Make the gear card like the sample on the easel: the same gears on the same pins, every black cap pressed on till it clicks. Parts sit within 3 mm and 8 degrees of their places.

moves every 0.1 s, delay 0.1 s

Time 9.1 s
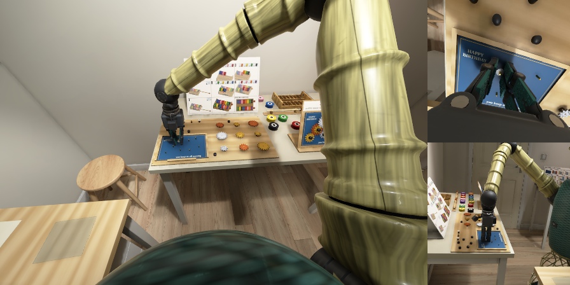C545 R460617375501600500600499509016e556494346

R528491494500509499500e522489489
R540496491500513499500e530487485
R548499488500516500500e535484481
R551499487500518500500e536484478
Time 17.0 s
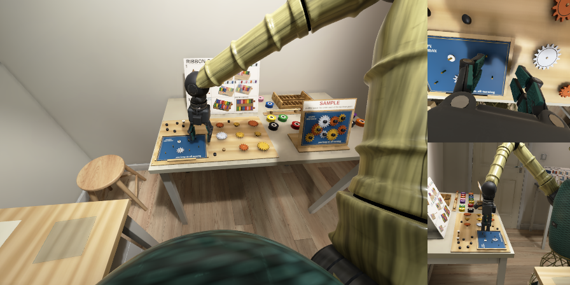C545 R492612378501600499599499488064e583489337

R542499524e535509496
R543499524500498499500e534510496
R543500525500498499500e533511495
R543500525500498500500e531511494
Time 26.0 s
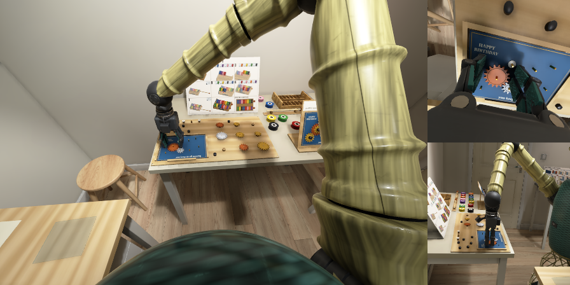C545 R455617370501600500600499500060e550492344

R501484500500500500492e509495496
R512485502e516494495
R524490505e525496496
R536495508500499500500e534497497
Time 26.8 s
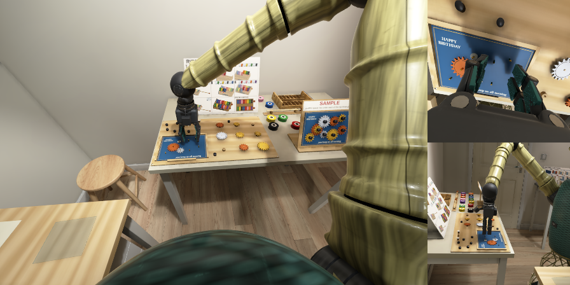C545 R478611375500600500600500502052e570490341

R547500509500499499500e540504492
R547499510500499499500e540504491
R546499509500499499500e539505490
R546500509500499499500e539506489
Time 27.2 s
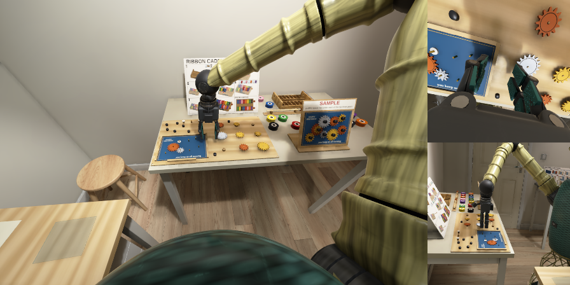C545 R498611379500600500600500504052e589491338

R546500510500498499500e539507487
R546499509e538508486
R546500509500499499500e537509486
R540500508e532508487
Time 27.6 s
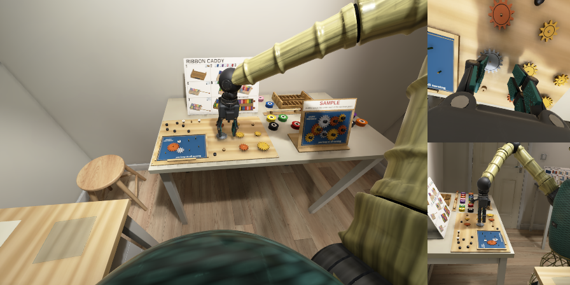C545 R521612384501600499600499507052e611496331

R533500507500499500500
R524501505
R516502503
R507502502
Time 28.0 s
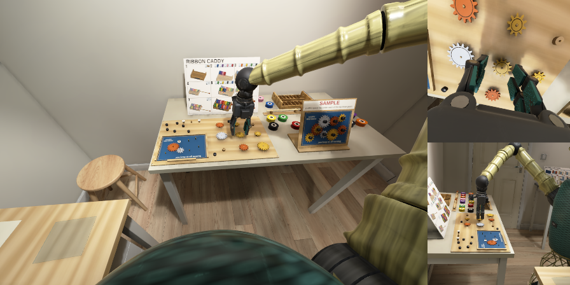C545 R533612386500600499600500508052e620499327

R501500501
hold
hold
hold
R499505499500499499500
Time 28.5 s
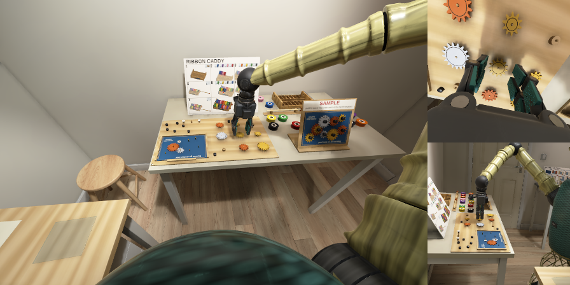C545 R533612386500600499600500508052e621499327

R498510499
R498511500
R499508500e501505504
R500504499e503504502
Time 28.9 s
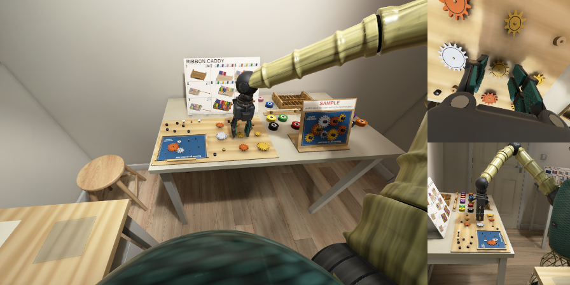C545 R533616386501600499600499508052e619499328

hold
hold
R500499500500500500479
hold
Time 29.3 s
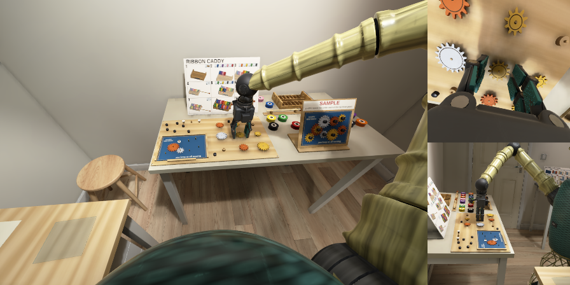C545 R533617386501600499600499508052e619500329

hold
hold
hold
hold
R499492500
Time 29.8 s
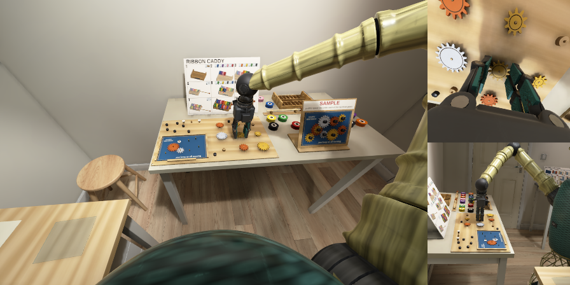C545 R533617386501600499600499508040e620500329

R497485499
R487486495
R475492491e483492505
R462497488500501500500e473490510
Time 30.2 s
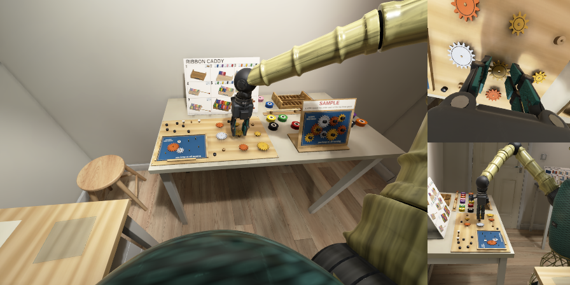C545 R529612385501600499600499508040e618498328

R454500485e465489513
R451500483e461489513
R450500482e461490512
R451500483500501501500e460491512
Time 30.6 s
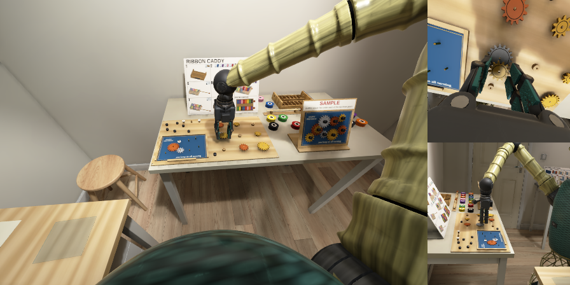C545 R507611377502600500600498507040e599492334

R451500483e459492511
R450500483e458494509
R451500483500501501500e457495508
R451500483e457495507
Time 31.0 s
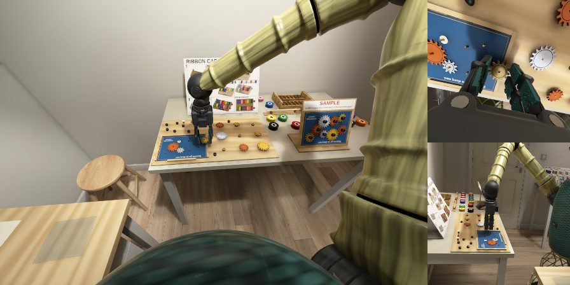C545 R485611370502600500600499506040e579488338

R451500483e457496506
R451500483e457498505
R452499484500501500500e458499503
R456500485
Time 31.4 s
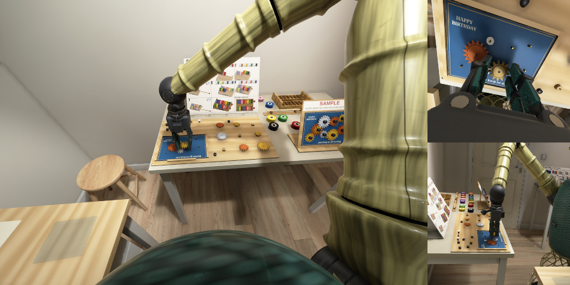C545 R466612363501600500600499505040e564487339

R462501487499501501500
R471503490
R479506493e481504503
R487506495e488504503
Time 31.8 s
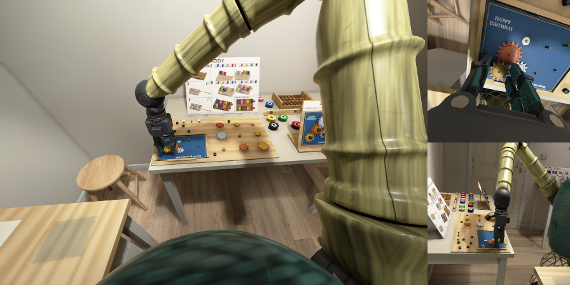C545 R450613358501600499600499504040e546487340

R493504498e493502501
R497501499e497501500
Re499500500
hold
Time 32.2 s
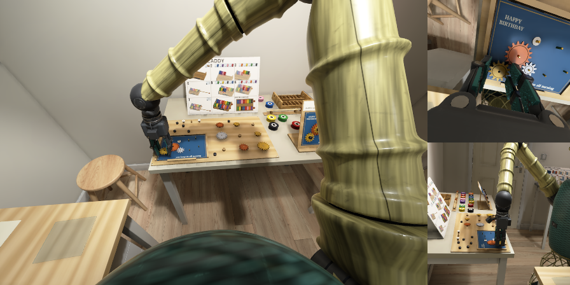C545 R448614357501600499600499504040e544488340

R500500500
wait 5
R500503501501501500500
R501505501
R501506500
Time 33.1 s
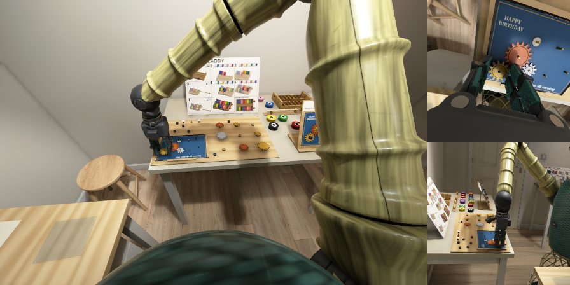C545 R448615357501600500600499503040e544488340

R500506500
hold
hold
hold
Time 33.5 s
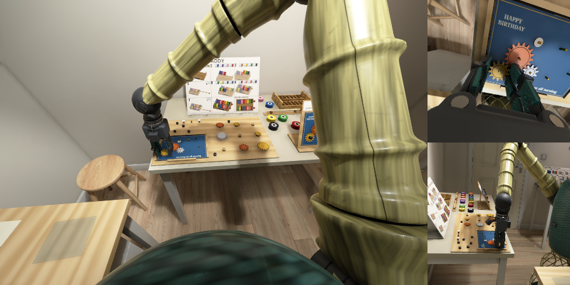C545 R448617357501600500600499503040e543488340

R500501499
R500502500500500500510
R500501500500500500507
Re502502502
hold
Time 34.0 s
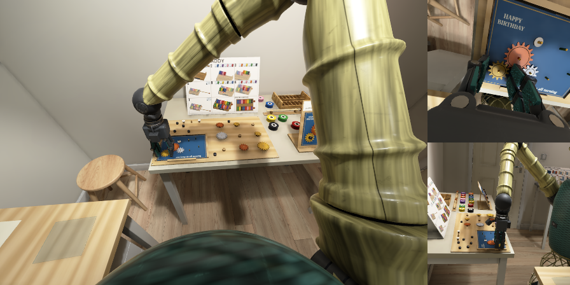C545 R448617357501600500600499503047e543489341

hold
hold
R500491500
R502483500500501500518
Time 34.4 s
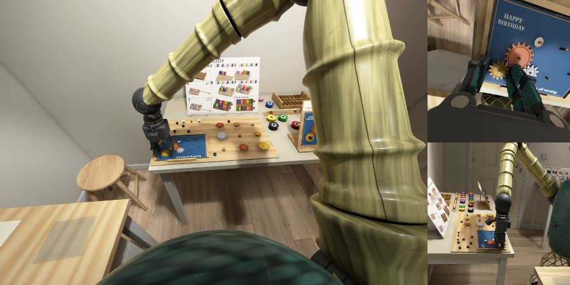C545 R448617357501600500600499503047e543489341

R513485501500502500500
R527492503500503500500e526494496
R540497505500505500500e535494496
R549499506500507500500e541493493
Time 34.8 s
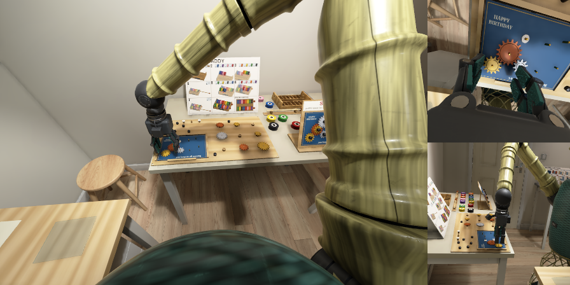C545 R454612358501600500600499500065e550486338

R552500506500507499500e542494491
R552500506500506499500e542495489
R552500506500507499500e543495488
R552499505500507499500e543497487
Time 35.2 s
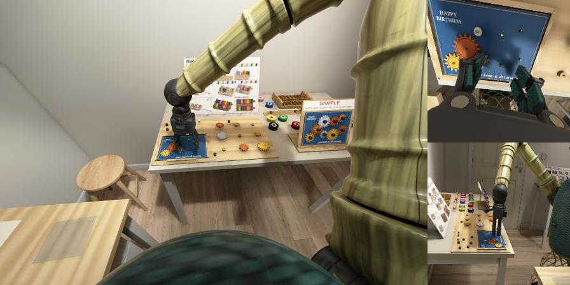C545 R477612361501600500600499490065e569483335

R552499506500507499500e543498485
R552500507500507499500e543499484
R552500506500506499500e542500483
R552500506500506499500e542501482
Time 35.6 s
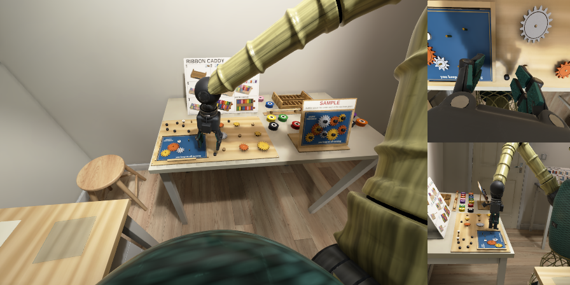C545 R500611363501600500598499480065e589482329

R552499507500507499500e542503480
R553499506500507499500e541504479
R553500506500507499500e541506478
R552499507500507499500e539507477
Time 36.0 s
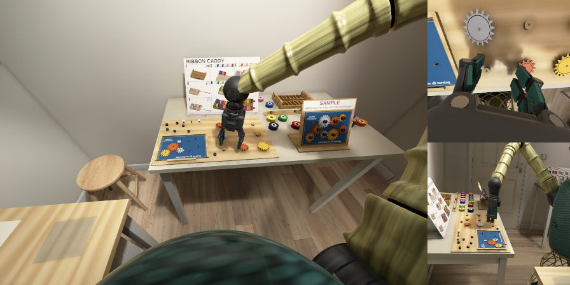C545 R526612366500600500595500469065e613485318

R552499507500507499500e538509475
R551499506501507499500e536509475
R546500505501506499500e531509478
R539500505500504498500e524508482
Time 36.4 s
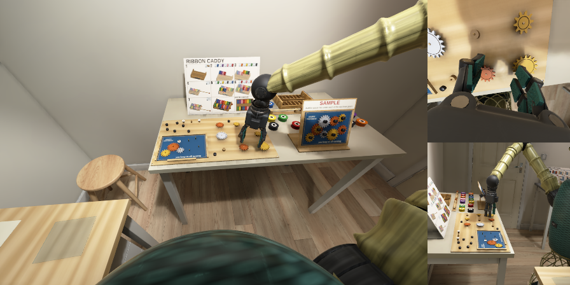C545 R545612369500600500592500460065e627489309

R528502504500503498500
R518503503500503499500
R509502502
hold
